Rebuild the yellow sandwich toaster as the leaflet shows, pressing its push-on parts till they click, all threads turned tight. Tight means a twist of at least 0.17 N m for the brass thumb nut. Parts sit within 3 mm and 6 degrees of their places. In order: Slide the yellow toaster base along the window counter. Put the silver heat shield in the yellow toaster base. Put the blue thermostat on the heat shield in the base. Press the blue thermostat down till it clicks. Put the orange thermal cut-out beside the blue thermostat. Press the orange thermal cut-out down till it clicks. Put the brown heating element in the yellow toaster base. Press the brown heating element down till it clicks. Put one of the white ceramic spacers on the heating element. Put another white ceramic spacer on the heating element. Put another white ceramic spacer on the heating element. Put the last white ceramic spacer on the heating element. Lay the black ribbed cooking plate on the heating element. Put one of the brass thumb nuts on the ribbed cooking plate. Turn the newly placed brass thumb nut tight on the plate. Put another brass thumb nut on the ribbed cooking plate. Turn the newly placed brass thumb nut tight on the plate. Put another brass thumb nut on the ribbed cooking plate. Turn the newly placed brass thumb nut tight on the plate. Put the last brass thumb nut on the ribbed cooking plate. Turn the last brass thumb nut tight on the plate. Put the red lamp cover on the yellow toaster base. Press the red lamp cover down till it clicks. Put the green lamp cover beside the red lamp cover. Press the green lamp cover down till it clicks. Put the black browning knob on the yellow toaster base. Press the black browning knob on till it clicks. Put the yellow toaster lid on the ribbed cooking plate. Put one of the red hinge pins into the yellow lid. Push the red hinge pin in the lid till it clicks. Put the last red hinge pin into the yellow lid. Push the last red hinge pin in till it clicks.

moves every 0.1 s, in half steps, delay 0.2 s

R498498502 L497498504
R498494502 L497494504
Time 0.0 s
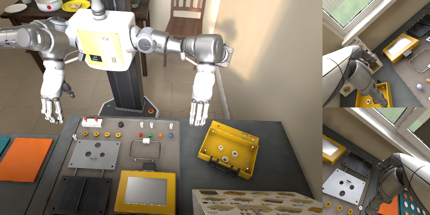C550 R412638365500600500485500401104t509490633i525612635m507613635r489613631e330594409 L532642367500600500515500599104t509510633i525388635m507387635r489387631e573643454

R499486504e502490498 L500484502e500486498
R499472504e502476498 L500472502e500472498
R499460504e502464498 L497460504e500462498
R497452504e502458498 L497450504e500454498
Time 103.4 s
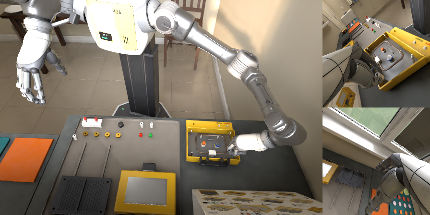C550 R421599354500600500471500404104t509490633i525612635m507613635r489613631e346554409 L581688347500600500599500486006t517460634i526437635m507438635r489453560e588633424

Lt500489496
Lt500489497
L498506502t500489497
L498514502t500489497
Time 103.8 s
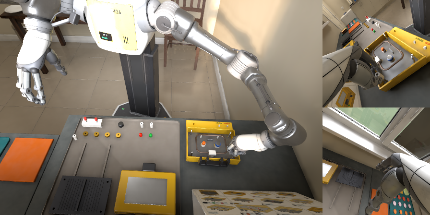C550 R421598354500600500471500404104t509490633i525612635m507613635r489613631e346554409 L581688347500600500599500486006t517460634i526437635m507438635r489453560e588633424

L497520504t500489496
L499518504t500491497i498507498m500503499
L500510502t500497499i499503499m500501499
Lt500500501i500499500m500499500
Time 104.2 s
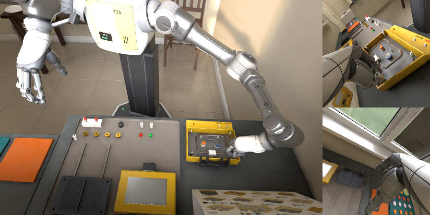C550 R421599354500600500471500404104t509490633i525612635m507613635r489613631e346554409 L581691347500600500599500486006t517460634i526437635m507439635r489453560e587634424

L497498504t500501500
Li500499500m500499500
Lt500501499i500499500m500499500
Lt500502500i500497500m500497500
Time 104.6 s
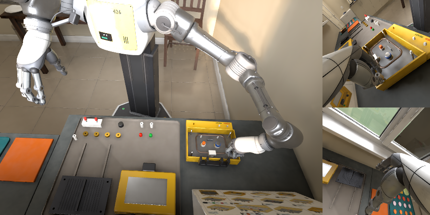C550 R421598354500600500471500404104t509490633i525612635m507613635r489613631e346554409 L581692347500600500599500486010t516462635i526435636m507437635r489453560e587635424

Lt499507500i500495500m500493500r500501503
Lt499507500m500494500r500502506
Lt499507500i499498500m500497501r500503507
Lt500502500i499500500m500500501r500502507
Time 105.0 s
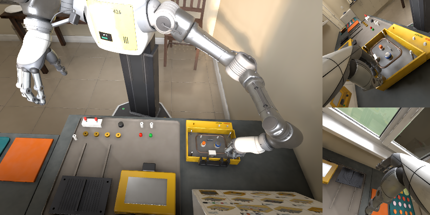C550 R421598354500600500471500404104t509490633i525612635m507613635r489613631e346554409 L581692347500600500599500486020t516467634i526431636m507431635r489454563e587635424

Lt500499500m500501500
Lr500500503
hold
Lt500499500
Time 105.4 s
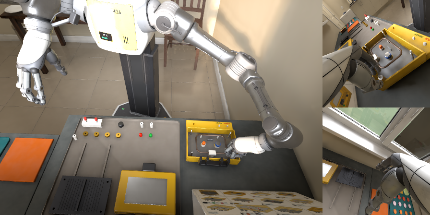C550 R421599354500600500471500404104t509490633i525612635m507613635r489613631e346554409 L581693347500600500599500486021t515469634i525431636m507431635r489456570e587635424

L500494502
L495476503500502500500
L489454506
L463442519500510500500
L434442533500520500500t500501500i500499500m500499500e523462522
L412456543500528500500t500502500i500498500m500497500e521462519
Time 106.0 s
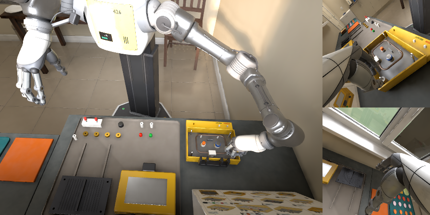C550 R421599354500600500471500404104t509490633i525612635m507613635r489613631e346554409 L579686348500600500599500485020t516468634i525431636m507431635r489456571e589632426

L404472548500534502500e510482512
L402488548502538502500
L402496548502538502500
L402498546500538502500e494500483
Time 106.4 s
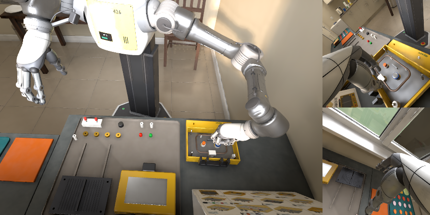C550 R421598354500600500471500404104t509490633i525612635m507613635r489613631e346554409 L563679355501600499594499466024t515469634i525429636m507429635r489456571e592627430

L402498546500540502500e497486477
L402498548502540502500e491494468
L402498548502538502500
L402498546500538502500
